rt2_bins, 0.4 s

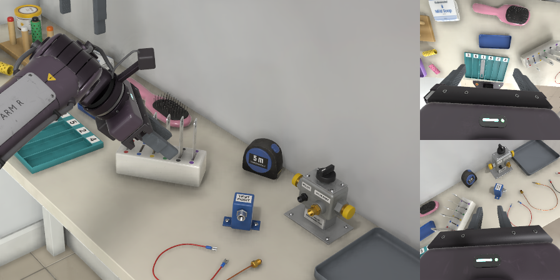R 526 -340 970, 64 -23 -73, -43 -90 -9, 33. L 613 28 1033, 0 0 -100, 0 -100 0, 110. Camera -57 -1063 1581, 57 61 -55, 75 -66 4

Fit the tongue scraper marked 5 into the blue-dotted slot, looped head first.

0 150 171 137 140 156 95 178 128 128 128 128 128 128 0
